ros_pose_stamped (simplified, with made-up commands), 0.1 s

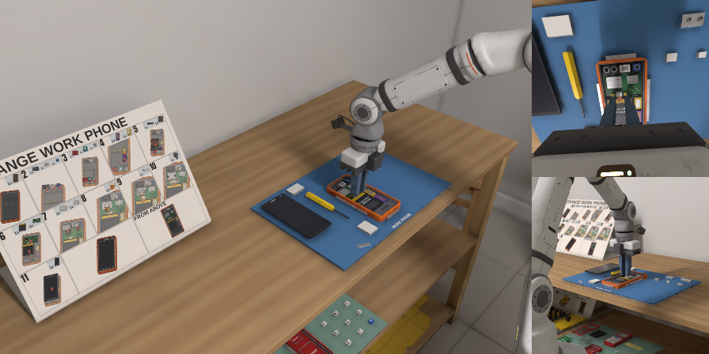R 582 -35 40, 1 0 -100, -30 -95 0, 15. Camera 306 948 775, 39 -72 -58, -88 -47 0
pose: {position: {x: 0.5818, y: -0.0346, z: 0.0395}, orientation: {x: -0.989, y: 0.151, z: -0.004, w: 0.001}}
gripper: {position: 0.0146}

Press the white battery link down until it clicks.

pose: {position: {x: 0.5858, y: -0.0438, z: 0.0363}, orientation: {x: -0.989, y: 0.151, z: -0.003, w: 0.002}}
